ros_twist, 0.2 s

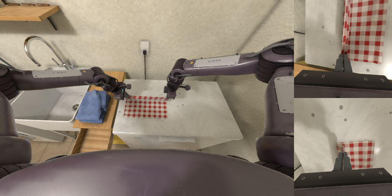R 527 -150 958, 10 3 -99, -99 7 -10, 2. L 541 146 957, 28 -28 -92, -95 7 -31, 2. Base. Head 0 56. Camera 128 1 1544, 55 0 -83, 0 -100 0

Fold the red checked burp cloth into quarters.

right_twist: {linear: {x: -0.069, y: 0.008, z: -0.051}, angular: {x: 0.00, y: 0.08, z: 0.00}}
right_gripper: {position: 0.003}
left_twist: {linear: {x: -0.075, y: 0.010, z: -0.053}, angular: {x: -0.05, y: -0.22, z: 0.00}}
left_gripper: {position: 0.000}
cmd_vel: {linear: {x: 0.000, y: 0.000}, angular: {z: 0.00}}
head: {pan: 0.00, tilt: 0.00}
